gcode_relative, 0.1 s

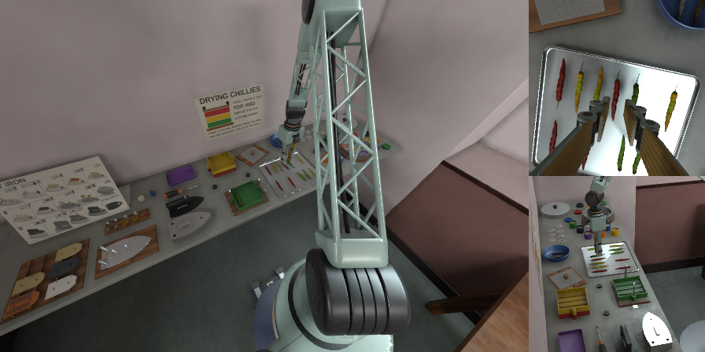R 704 -334 64, -1 3 -100, 6 -100 -3, 28. Base. Head -28 49. Camera 49 173 838, 58 -31 -75, -47 -88 0

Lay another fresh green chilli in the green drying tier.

G91 G1 X2.7 Y-10.8 Z-2.5 A-0.3 B0.1 C0.1 S28.2
